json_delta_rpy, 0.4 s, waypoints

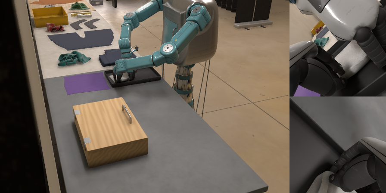R 436 91 875, 0 -27 -96, -1 96 -27, 0, tips 15 41 123, 21 56 125, 4 55 124. L 522 94 874, 0 -27 -96, -1 96 -27, 0, tips 16 -40 123, 22 -56 125, 4 -55 124. Base. Camera 975 1814 1736, -30 -82 -48, -94 35 0

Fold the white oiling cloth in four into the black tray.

{"right": {"position": {"x": 0.7, "y": 2.7, "z": 1.2}, "grip": 0.14, "thumb": {"thumb_x": 0.1, "thumb_y": -9.7, "thumb_z": 1.5}, "index": {"index_x": 0.5, "index_y": 6.3, "index_z": 1.0}, "middle": {"middle_x": -0.1, "middle_y": 7.4, "middle_z": 1.1}}, "left": {"position": {"x": 0.5, "y": 2.7, "z": 1.2}, "rotation": {"roll": 0.1, "pitch": 0.0, "yaw": 0.0}, "grip": 0.14, "thumb": {"thumb_x": -1.3, "thumb_y": 8.8, "thumb_z": 1.7}, "index": {"index_x": -0.4, "index_y": -6.3, "index_z": 0.9}, "middle": {"middle_x": -0.2, "middle_y": -6.7, "middle_z": 1.5}}}
